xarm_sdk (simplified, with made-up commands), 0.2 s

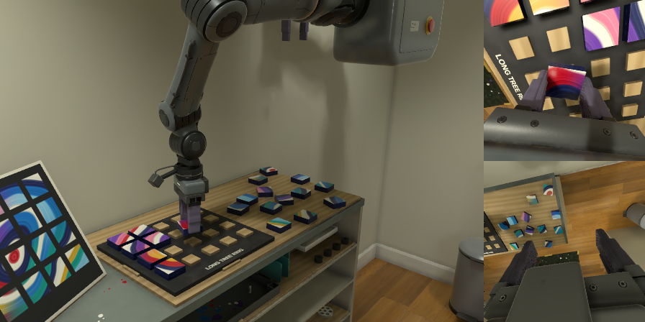R 407 -157 508, 0 0 -100, 0 -100 0, 94. L 230 511 83, 0 0 -100, 92 -39 0, 49. Base. Camera -545 1195 577, 63 -71 -31, -75 -66 1
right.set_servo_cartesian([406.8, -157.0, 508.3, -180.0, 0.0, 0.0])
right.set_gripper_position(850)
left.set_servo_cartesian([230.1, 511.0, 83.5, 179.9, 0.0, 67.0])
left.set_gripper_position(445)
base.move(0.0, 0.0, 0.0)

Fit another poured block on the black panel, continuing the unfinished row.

right.set_servo_cartesian([406.8, -157.0, 508.3, -180.1, 0.0, 0.0])
left.set_servo_cartesian([232.5, 548.6, 79.5, 179.9, 0.0, 83.0])
left.set_gripper_position(364)
base.move(0.0, 0.1, 0.0)
